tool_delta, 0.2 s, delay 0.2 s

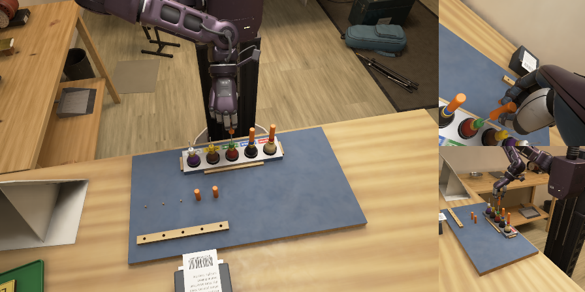R -3 530 457, 0 100 -2, -1 -2 -100, 7, tips 13 29 104, 20 49 105, 5 46 105, -9 35 50, -18 34 45. Base. Camera 719, -5 81 59, 100 6 0

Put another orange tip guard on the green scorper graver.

R499500531499500500493t500505498i499497499m500496498r500500500l500500500 B500500500
